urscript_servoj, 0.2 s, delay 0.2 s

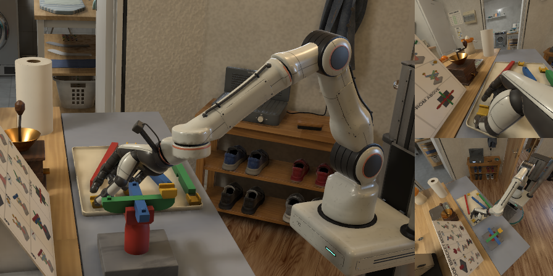R joints -7 23 98 -82 59 143, 775 -81 41, 66 -7 -75, -11 -99 0, 25, tips 21 34 177, 22 99 178, 9 62 105, -14 57 93, -30 56 84. Torso joints 405. Base. Camera 1127 1222 709, -41 -84 -35, -91 41 7
servoj([-0.1281, 0.4073, 1.7110, -1.4286, 1.0341, 2.5017])
rq_move(208)
set_thumb([0.021, 0.034, 0.177])
set_index([0.022, 0.099, 0.178])
set_middle([0.009, 0.062, 0.105])
set_ring([-0.014, 0.057, 0.093])
set_little([-0.030, 0.056, 0.084])
set_torso([0.405])
set_base([0.000, 0.000, 0.0000])

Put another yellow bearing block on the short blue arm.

servoj([-0.1227, 0.4121, 1.7354, -1.4482, 0.9903, 2.5472])
rq_move(209)
set_thumb([0.021, 0.034, 0.176])
set_index([0.021, 0.098, 0.178])
set_middle([0.009, 0.062, 0.106])
set_little([-0.030, 0.056, 0.085])
